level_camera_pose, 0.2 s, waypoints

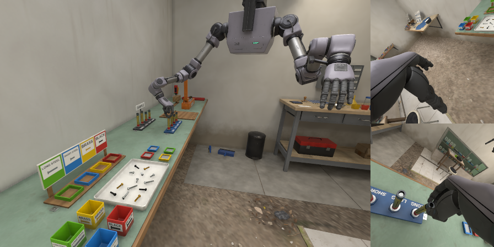R -116 344 1247, 0 100 1, 91 0 -42, 10, tips 14 34 123, 22 59 125, 5 59 124, -11 40 60, -27 37 55. L 497 110 613, 0 100 0, 53 0 85, 96, tips 15 12 123, 26 -105 124, 5 -106 125, -16 -106 122, -40 -102 103. Base. Camera 464, 1 31 95, 100 -2 0
R471586562500600501591500458010t500500500i500500500m500500500r500500500l500500500 L624528403500600500553500585096t500500500i500500500m500500500r500500500l500500500 B500500500

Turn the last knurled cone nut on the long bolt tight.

R471586562500600501561501420000t503517494i499490497m500492497r500501498l500501498
